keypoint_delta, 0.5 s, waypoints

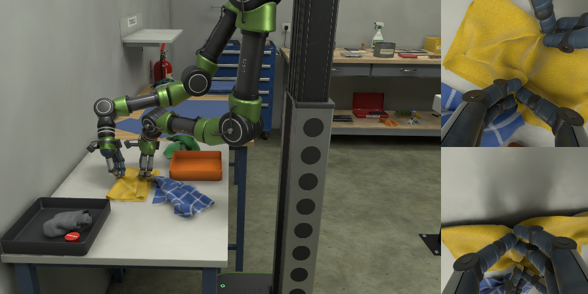R -366 642 1344, 22 97 3, 9 -6 99, 0, tips 0 -6 145, 12 7 145, -12 4 148. L -276 643 1340, -17 98 -13, -36 6 93, 0, tips 0 11 144, 12 0 146, -12 -2 145. Base. Camera 686, 0 37 93, 100 -1 0

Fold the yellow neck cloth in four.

R499494500501500496502500505t500510495i500495498m500489495 L500494500500500500500500500t500483491i500515492m500513494 B500500500
